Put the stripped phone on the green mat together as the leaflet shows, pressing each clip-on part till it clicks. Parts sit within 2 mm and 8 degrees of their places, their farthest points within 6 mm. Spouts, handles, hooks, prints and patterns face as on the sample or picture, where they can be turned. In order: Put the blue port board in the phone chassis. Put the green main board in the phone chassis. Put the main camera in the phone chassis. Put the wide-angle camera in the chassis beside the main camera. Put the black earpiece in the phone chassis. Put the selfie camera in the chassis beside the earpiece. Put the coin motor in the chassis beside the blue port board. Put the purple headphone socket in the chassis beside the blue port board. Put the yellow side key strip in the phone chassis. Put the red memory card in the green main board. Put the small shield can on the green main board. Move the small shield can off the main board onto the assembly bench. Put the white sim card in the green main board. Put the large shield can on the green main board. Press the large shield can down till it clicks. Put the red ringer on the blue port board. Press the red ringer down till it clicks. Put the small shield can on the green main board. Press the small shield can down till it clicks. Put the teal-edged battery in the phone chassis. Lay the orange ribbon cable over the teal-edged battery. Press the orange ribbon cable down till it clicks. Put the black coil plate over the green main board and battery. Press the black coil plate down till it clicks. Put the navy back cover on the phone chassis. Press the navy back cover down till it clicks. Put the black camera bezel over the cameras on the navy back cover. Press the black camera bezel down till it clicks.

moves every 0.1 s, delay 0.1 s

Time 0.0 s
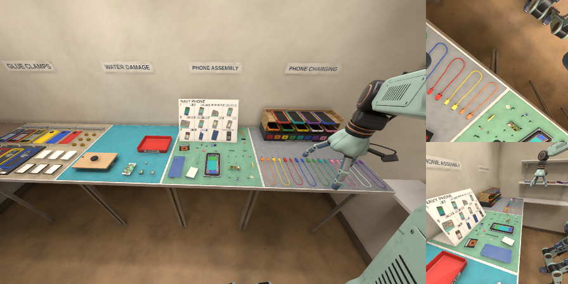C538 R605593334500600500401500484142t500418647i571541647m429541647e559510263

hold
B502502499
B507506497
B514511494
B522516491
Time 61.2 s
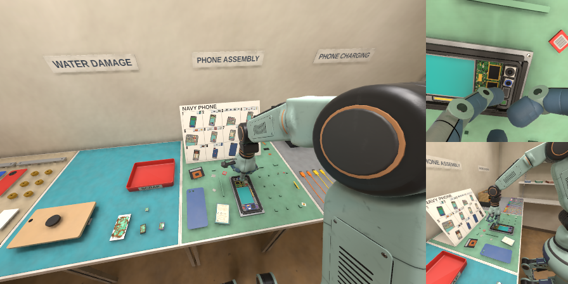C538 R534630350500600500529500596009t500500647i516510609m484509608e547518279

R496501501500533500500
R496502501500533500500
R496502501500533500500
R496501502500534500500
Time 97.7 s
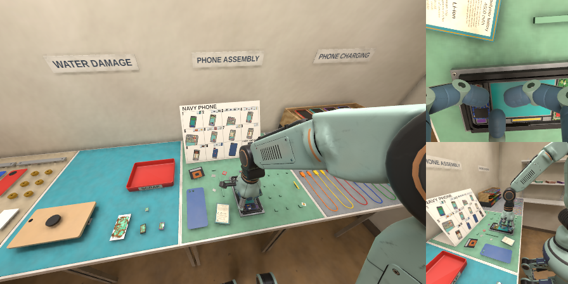C538 R533632329501600501548499587019t500482632i515508632m485509632e548513267

R504500544503517498500
R503500543503516498500
R504500543502517499500
R504501543503517499500
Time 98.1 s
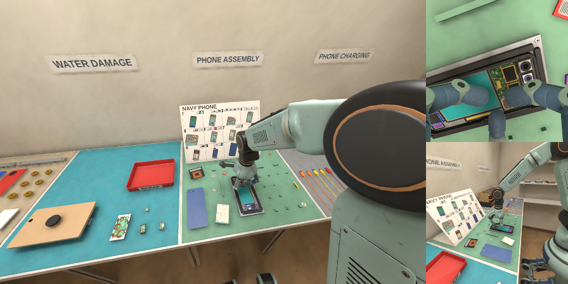C538 R535632346504600503566495575019t500482632i515509632m485509632e547517276

R504502541503516498500
R503506533503512498500
R502509522502508499500
R501506511501504500500
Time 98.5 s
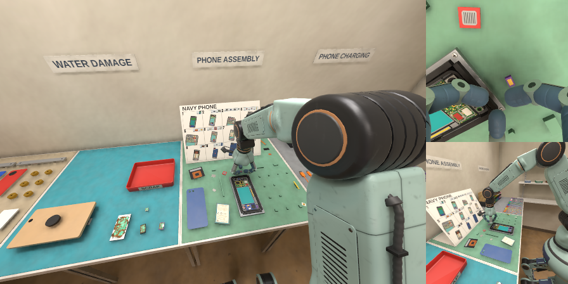C538 R537634364507600504582492556019t500482632i515509632m485509632e545525290

R500502503501502500500
hold
R500500500
hold
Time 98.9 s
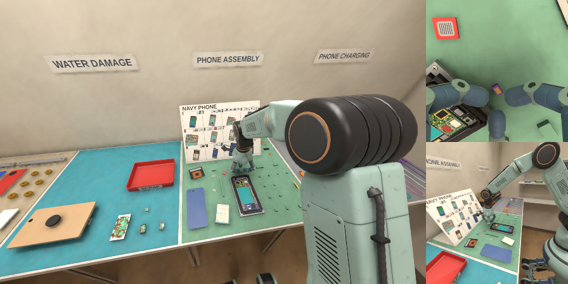C538 R537635365507600505584491553019t500482632i515509632m485509632e545526290

R501502499499501502500
R501504499498501504500
R500505499498501503500
R500505500
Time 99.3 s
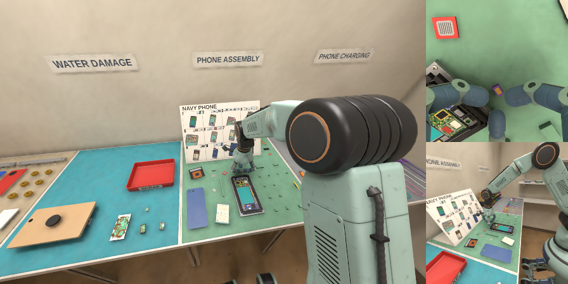C538 R537636365504600503585495553019t500482632i515509632m485509632e546527291

R500505500
R500505500
R500505500
R500505500
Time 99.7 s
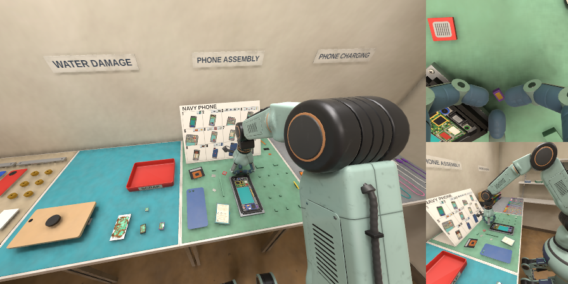C538 R537639365504600503585495552019t500482632i515509632m485509632e546527292

R500504499
hold
R500501500
hold
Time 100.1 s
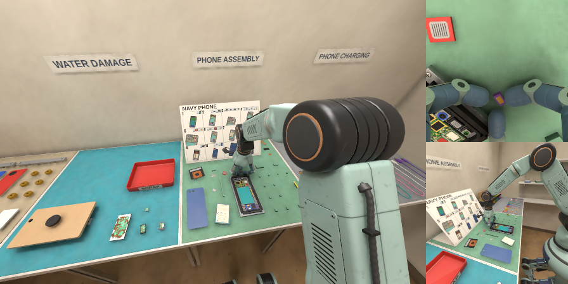C538 R537640365504600503585495552019t500482632i515509632m485509632e546528293

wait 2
Rt500505500i496498500m504498500
hold
Ri496498500m504497500
Rt500504500i496498500m504497500
Ri496498500m504497500
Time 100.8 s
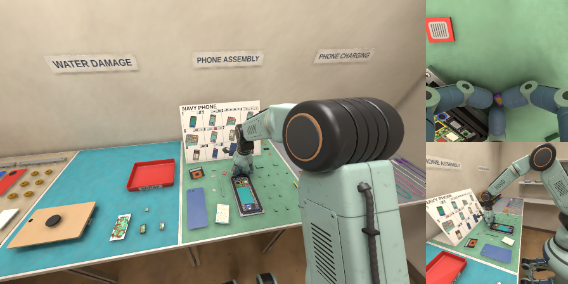C538 R537640365504600503585495552010t500487632i511507632m489507632e546528293

Rt500504501i496497500m504498500
Rt500500499i498499498m502499498
Rt500501498i497498497m504498496
hold
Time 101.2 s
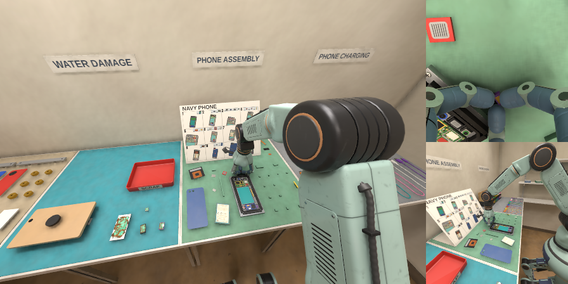C538 R537640365504600503585495552008t500488633i510506633m490506634e546528293

hold
Rm503499498
hold
hold
R500497500
